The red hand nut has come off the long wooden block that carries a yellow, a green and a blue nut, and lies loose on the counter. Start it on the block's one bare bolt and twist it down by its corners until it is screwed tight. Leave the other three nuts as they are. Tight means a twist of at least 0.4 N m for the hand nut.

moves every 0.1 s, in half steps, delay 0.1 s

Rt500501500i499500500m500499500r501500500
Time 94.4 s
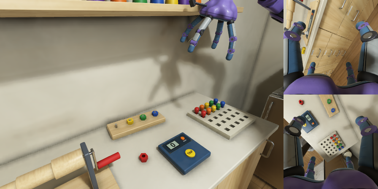C525 R564524415477596514571507570195t500390679i609500679m500609679r391500679 L496620204467552578594522525195t500610679i610500679m500390679r390500679

R493512496t500512500i488500500m500488500r512500500
R480532490500500502500
R465556479499500504500t500510500i489500500m500489500r511500500
R455574469496500507500t500506499i490500499m500490499r510500499
R450582462492500511500t500505500i489500500m500489500r511500500
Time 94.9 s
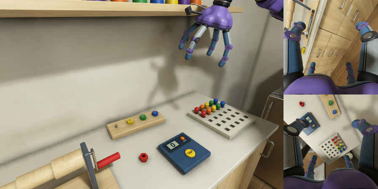C525 R558533413476596514571508570173t500403679i596500679m500596679r404500679 L496620204467553578594522525195t500610679i610500679m500390679r390500679

R447582459485502513500t500505500i489500500m500489500r511500500
R445580459479502514500t500507500i488500500m500488500r512500500
R443580456476502518500t500508500i489500500m500489500r511500500
R439578459472502519500t500509500i489500500m500489500r511500500
R434574461468504518500t500509500i488500500m500488500r512500500
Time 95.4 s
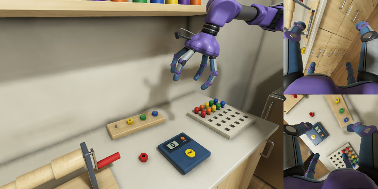C525 R544555401464593499571528565145t500414679i579500679m500579679r421500679 L496620204467552578594522525195t500610679i610500679m500390679r390500679

R436568465464504515500t500509500i488500500m500488500r512500500
R438568472465502513500t500509500i488500500m500488500r512500500
R441568480463500513500t500509500i488500500m500488500r512500500
R447568490463500511500t500509500i488500500m500488500r512500500
R453564501463500511500t500511500i488500500m500488500r512500500
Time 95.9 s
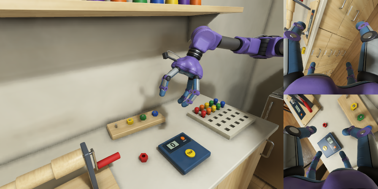C525 R528573394453583470567556550114t500428679i561500679m500561679r439500679 L495620204467552578594522525195t500610679i610500679m500390679r390500679

R455560513465502513500t500512500i488500500m500488500r512500500
R460554527466506518500t500512500i487500500m500487500r513500500
R462550539469512521500t500512500i487500500m500487500r513500500
R463546552473518521500t500512500i494500500m500494500r506500500
R468542557479522522500t500512500i494500500m500494500r506500500
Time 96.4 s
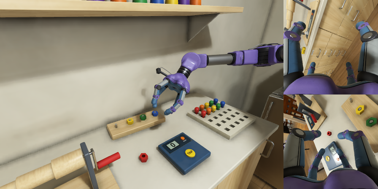C525 R517588399440563450559576526077t500446679i543500679m500543679r457500679 L496620204467552578594522525195t500610679i610500679m500390679r390500679

R474540558485526524500t500512500
R484542552489530524500t500503499i493500498m500493498r508500498
R495544538493532523500t500511495i481500492m500481492r520500492
R509546518498532522500t500505499i494500498m500494498r506500498
R514538503498528518500t500511497i489500496m500489496r510500496
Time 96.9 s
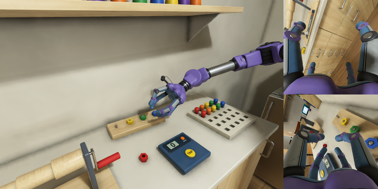C525 R512598412418543462545589504048t500461676i530500675m500530675r471500675 L496620204467552578594522525195t500610679i610500679m500390679r390500679

R515526495500522510500t500498503i511500504m500511504r488500504
R516518493501516506500
R514510491501514506500i511500504m500511504
R514506489499512506500
R517506487498514508500
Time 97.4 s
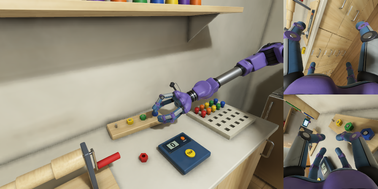C525 R515604411409535478536593496057t500462679i538500679m500538678r462500678 L496620204467552578594522525195t500610679i610500679m500390679r390500679

R526502483498524508500
R532498482496534507500
R531494490498538502500
R524492501496538497500
R518494510496534489500
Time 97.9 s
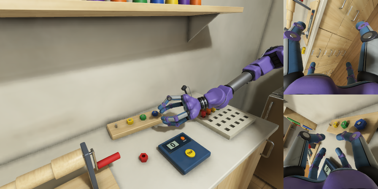C525 R522603408405530502529594485058t500461679i539500679m500539679r461500678 L496620204467552578594522525195t500610679i610500679m500390679r390500679

R512496513495532483500
R506500509494528478500
R504504503491524474500
R499506496490518469500
R490506488486514467500
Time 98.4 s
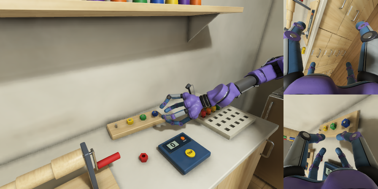C525 R525604411416548524541586470058t500461679i539500679m500539679r461500678 L496620204467553578594522525195t500610679i610500679m500390679r390500679

R482502476482508468500
R474500468479504469500
R464498466479504469500
R456496463479504469500
R453496460481506472500
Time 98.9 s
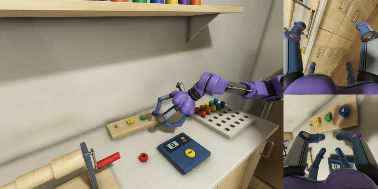C525 R519605404435574517561564454058t500461679i539500679m500539679r461500678 L495620204467553578594522525195t500610679i610500679m500390679r390500679

R453500460483508472500
R450502455488510469500
R449504447490512467500
R450508435490512466500
R453512426490512466500
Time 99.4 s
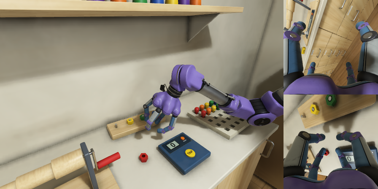C525 R506606390459591508572538441058t500461679i539500679m500539679r461500678 L495620204467553578594522525195t500610679i610500679m500390679r390500679

R459516419493510464500
R466522416495510462500
R474526424496508469500
R486528438497506475500
R496524458497506483500
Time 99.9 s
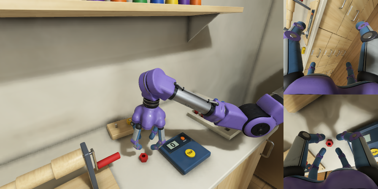C525 R498612369490599503575510434058t500461679i539500679m500539679r461500678 L495620204467553578594522525195t500610679i610500679m500390679r390500679

R497518473496504489500
R499512485497502493500
R499506494499502496500
hold
hold
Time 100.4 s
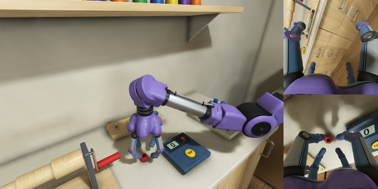C525 R498615363499600501573502432058t500461679i539500679m500539679r461500678 L495620204467552578594522525195t500610679i610500679m500390679r390500679

hold
R493508496t500501500i499500500m500499500r501500500
R485516495t500508497i490500496m500490496r509500497
R487528495t500504500i496500500m500496500r504500500
R494538499t500507497i490500496m500490496r510500496
R500536500500498502500t500514494i480500491m500480491r520500491
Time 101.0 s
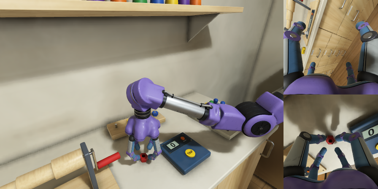C525 R495619363499600501573501432047t500467677i533500677m500533677r466500677 L495620204467552578594522525195t500610679i610500679m500390679r390500679

R500526500t500502499i497500499m500498499r502500499
R500512500t500504499i494500498m500494498r505500498
Rt500490505i513500506m500513506r488500506
Rt500491504i514500506m500514506r487500506
Ri514500506r487500506
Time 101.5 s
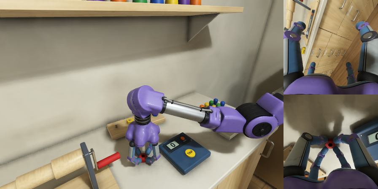C525 R495625363499600501574502433035t500472676i526500675m500526675r473500675 L495620204467552578594522525195t500610679i610500679m500390679r390500679

Rt500504501i498500502m500498502r501500502
Ri493500499m500493499r506500499
Rt500507499i491500498r508500498
Rt500507499i492500499m500492499r508500499
Rt500506500i494500500
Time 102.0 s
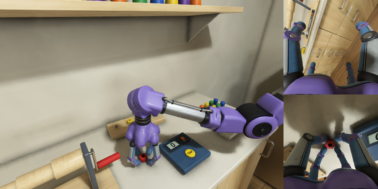C525 R495625363498600501574502433041t500470679i531500679m500531679r468500679 L495620204467552578594522525195t500610679i610500679m500390679r390500679

Rt500505500i494500500m500495500r505500500
Rt500505500i494500500m500494500r505500500
Rt500500499i494500499m500499499r501500499
Rt500506497i492500496m500491496r508500496
Rt500517491i477500486m500476486r523500487
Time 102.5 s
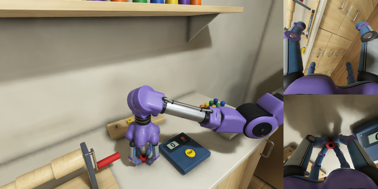C525 R495625363498600501574502433031t500475680i524500680m500527680r473500680 L496620204467552578594522525195t500610679i610500679m500390679r390500679

Rt500526485i466500476m500464477r535500478
Rt500527483i463500473m501461473r538499474
R500498500i464501474
R500488500501500504500i464501475m501462474
R497474504502500509500
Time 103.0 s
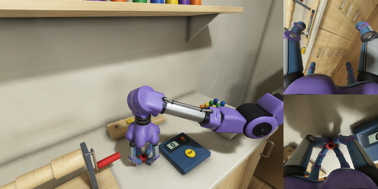C525 R495625363498600501574502433027t500478678i522499678m499525678r475501678 L495620204467552578594522525195t500610679i610500679m500390679r390500679

R485462515504502513500
R468456530504504519500
R450458547504506521500
R439464559502508521500
R432470564500508520500
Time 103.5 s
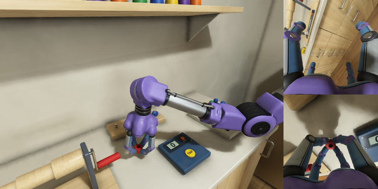C525 R488615369485599504571514431027t500478678i522499678m499525678r475501678 L496620204467552579594522525195t500610679i610500679m500390679r390500679

R432476568500506518500
R431480570503506517500
R433484570503506517500
R435486573503506517500
R436488575503506517500i464502475r537497475
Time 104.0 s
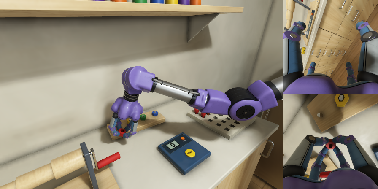C525 R470609387471595507564525427027t500478678i522499678m499525678r475501678 L495620204467553578594522525195t500610679i610500679m500390679r390500679

R438490577503508517500
R444494577501508515500
R457498565502506513500
R472502550502504511500
R487502526
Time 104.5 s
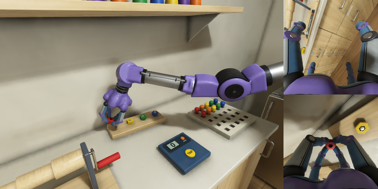C525 R454606407460591510556533424027t500478678i522500678m499525678r475501678 L495620204467553578594522525195t500610679i610500679m500390679r390500679

R496502509
hold
hold
R500512500
R500522498
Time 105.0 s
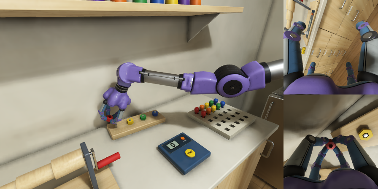C525 R452607411458590511554535423027t500478678i522500678m499525678r475501678 L495620204467552578594522525195t500610679i610500679m500390679r390500679

R500530498
R500532500t499526484i465503476r538496475
R506526499
R513516496
R520508494
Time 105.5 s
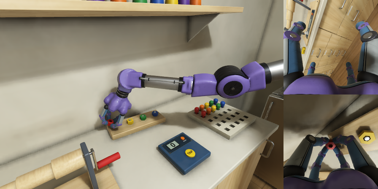C525 R453614410458590511554535423027t500478678i522500678m499525678r475501678 L495620204467552578594522525195t500610679i610500679m500390679r390500679

R528504493
R543502490
R558504487500500500500
R566504486t499526484m504462474r538497474
R564506486500500498500
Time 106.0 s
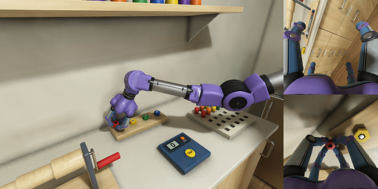C525 R462614408457589511554536423027t500478678i521500678m498524678r474500678 L495620203467552579594522525195t500610679i610500679m500390679r390500679

R551506490
R536506493
R521506498
hold
hold
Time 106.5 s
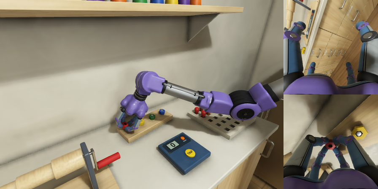C525 R473614405456589511553536423027t500478678i521500678m497524678r474500678 L496620204467552579594522525195t500610679i610500679m500390679r390500679

Rt499526484i466502477m506462474r539498474
R502502502t499526484
R500496502t499526483
R497486504t499526484
R497472504t499526484
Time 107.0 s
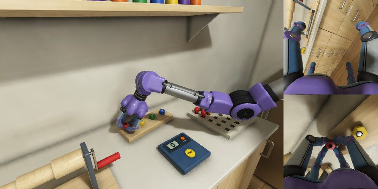C525 R473614405457590511554535424027t500478678i521500678m498525678r475500678 L495620204467552578594522525195t500610679i610500679m500390679r390500679

R500464502t498526484
R500474498499492494500t498526484
R501488496501484486500t498526484
R501494494502480482500t498526484
R504494493502478480500t498526484
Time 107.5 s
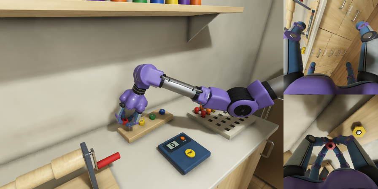C525 R473608405461592509560533427027t500478678i521500678m499525678r475500678 L495620204467552578594522525195t500610679i610500679m500390679r390500679

R505492495502476478500t498526484
R505492495502476478500t498526484
R505492493500476480500t498526484
R508492491500476480500t498526484m506462474
R510492492500476478500t498526484
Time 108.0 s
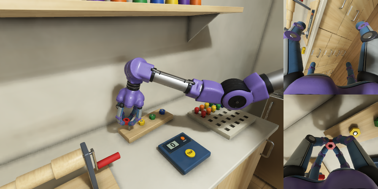C525 R475606403478597503580520443027t500478678i521500678m499525678r475500678 L496620204467553578594522525195t500610679i610500679m500390679r390500679

R512492492500476478500t498526484
R511492494500480482500t498526484
R511494496501484486500t498526484
R507496497500490490500t498526484
R505498497499494494500t498526484
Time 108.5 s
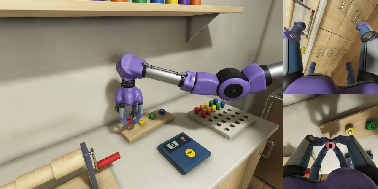C525 R479605401495600501592505460027t500478678i522500678m499525678r475501678 L495620204467553578594522525195t500610679i610500679m500390679r390500679

R502498498500496498500t498526484
R502500498500498498500t498526484
R500500500t498526484
Rt498526484
Rt498526484
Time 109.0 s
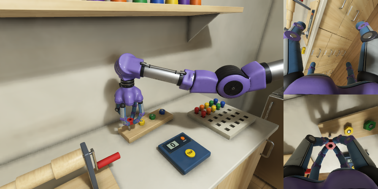C525 R479604400499600500593501463027t500478678i522500678m499525678r475501678 L495620204467552578594522525195t500610679i610500679m500390679r390500679

Rt498526484
Rt498526484r538496474
Rt498526484i466503477r538496473
Rt498526484
Rt498526484
Rt498526484
R498504502t498526484
R497508506t498526484
R497508506t498526484i466504477
R495508505t498526484
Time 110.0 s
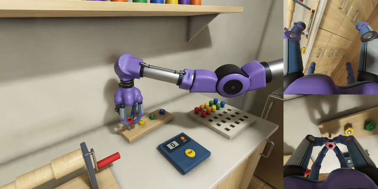C525 R479605401499600500593501463027t500478678i522500678m499525678r475501678 L495620204467552578594522525195t500610679i610500679m500390679r390500679

R495510505t498526484
R497510506t498526484
R497508504t498526484
R495508503t498526484
R495510503t498526484
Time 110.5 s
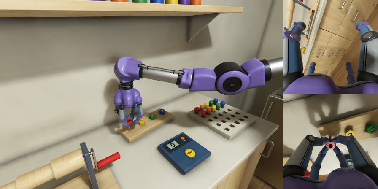C525 R478608402499600500593501463027t500478678i522500678m499525678r475501678 L496620204467552578594522525195t500610679i610500679m500390679r390500679

R498512502t497526484
R500512502t497526484
R500512502t497526484
R500512502t497526484
R500512500t497526484
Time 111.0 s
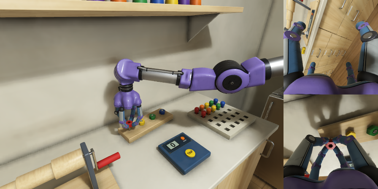C525 R477611403499600500593501463027t500478678i522500678m499525678r475501678 L495620204467552578594522525195t500610679i610500679m500390679r390500679

R500510500t497526484
R498510500t497526484
R500512500t497526484r538495474
R500512500t497526484
R500510500t497526484
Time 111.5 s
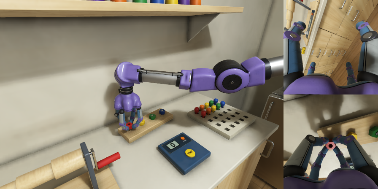C525 R477614403499600500593501463027t500478678i522500678m499525678r475501678 L495620204467552578594522525195t500610679i610500679m500390679r390500679

R498508500t497526484
R500508500t497526484i466505477
R500506500t497526484
R500506500t497526484
R500506500t497526484
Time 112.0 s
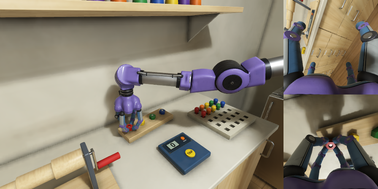C525 R477616403499600500593501463027t500478678i522500678m499525678r475501678 L495620204467552578594522525195t500610679i610500679m500390679r390500679

Rt497526484
Rt497526484
Rt497526484r538495473
Rt497526484
Rt497526484
R500504500500512500500t497526484
R500502500500528500500t497526484
R500502500500556500500t497526484
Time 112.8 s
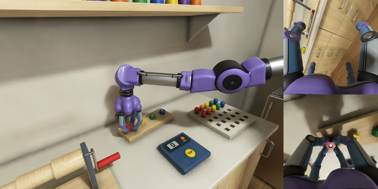C525 R477616403498600500591502458027t500478678i522500678m500525678r475501678 L496620204467552578594522525195t500610679i610500679m500390679r390500679

R502502500498582500500t497526484
R502502500498594502500t497526484
R500502500498598502500t497526484
R500502500498598500500t497526484
R500502500498596500500t497526484
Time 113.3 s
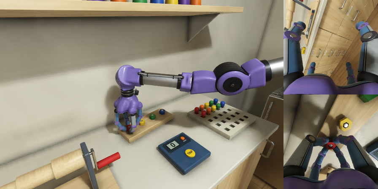C525 R478617403498600500533501406027t500478678i522500678m500525678r475501678 L496620204467552578594522525195t500610679i610500679m500390679r390500679

R500502500498596500500t497526484r538494474
R500502500498598502500t497526484
R498502500498598502500t497526484
R498502500498596502500t497526484
R498502502498596502500t497526484
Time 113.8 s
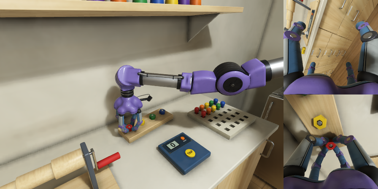C525 R478617403498600501446500416027t500478678i522500678m500525678r475501678 L496620204467552578594522525195t500610679i610500679m500390679r390500679

R500502502496596501500t497526484
R500502502496598501500t497526483r538494473
R498502502498598502500t497526484i466506477m505461473
R498502500498596502500t497525484r538493473
R498502502498596502500t497525484
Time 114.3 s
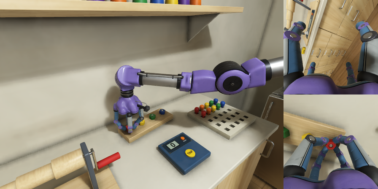C525 R478617402499600501400499492027t500478678i522500678m500525678r475501678 L496620204467552578594522525195t500610679i610500679m500390679r390500679

R498502502498598502500t497525484
R500502502498598502500t497525484
R500502502498596502500t497525484r538493474
R500502502498596502500t497525484
R500502502500596502500t497525484
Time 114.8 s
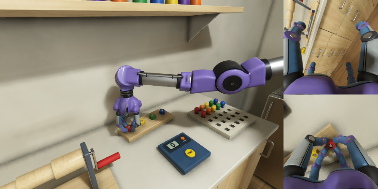C525 R477617402498600500433499574027t500478678i522500678m500525678r476501678 L495620204467552578594522525195t500610679i610500679m500390679r390500679

R500502502500596500500t497525484i465506476m504461473
R499502504498596500500t497525484
R499502504498598502500t497525484
R502502502500598502500t497525484i465507476
R502502502500596502500t497526484
